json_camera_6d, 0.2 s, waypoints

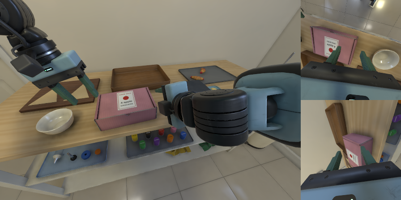R 37 1 353, -33 -10 94, 22 96 18, 60. L -207 -10 314, 24 69 69, -94 35 -2, 60. Base. Head 1 41. Camera 367, 0 -75 -66
{"right": {"position": [0.037, 0.001, 0.353], "rotation": [0.920, -0.262, 0.291, 0.216, 0.959, 0.182], "gripper": 0.060}, "left": {"position": [-0.207, -0.010, 0.314], "rotation": [0.255, 0.640, -0.725, -0.938, 0.346, -0.024], "gripper": 0.060}, "base": [0.000, 0.000, 0.000], "head": [0.023, 0.721]}

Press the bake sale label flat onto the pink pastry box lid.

{"right": {"position": [0.077, -0.027, 0.350], "rotation": [0.920, -0.262, 0.290, 0.216, 0.959, 0.181], "gripper": 0.061}, "left": {"position": [-0.246, -0.009, 0.287], "rotation": [0.253, 0.637, -0.728, -0.939, 0.343, -0.027], "gripper": 0.063}, "base": [0.000, 0.000, 0.000], "head": [0.022, 0.721]}
